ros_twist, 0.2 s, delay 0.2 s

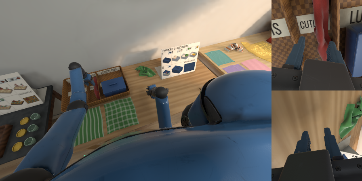R 423 -265 890, 58 -4 -81, 81 2 58, 32. L 695 196 854, 5 -7 -100, -33 -94 5, 47. Base. Camera 94 -24 1536, 49 -18 -85, -35 -94 0

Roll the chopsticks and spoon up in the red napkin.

right_twist: {linear: {x: 0.000, y: 0.000, z: 0.000}, angular: {x: 0.00, y: 0.00, z: 0.00}}
right_gripper: {position: 0.032}
left_twist: {linear: {x: -0.002, y: -0.012, z: 0.001}, angular: {x: 0.08, y: 0.07, z: 0.45}}
left_gripper: {position: 0.044}
cmd_vel: {linear: {x: 0.000, y: 0.000}, angular: {z: 0.00}}
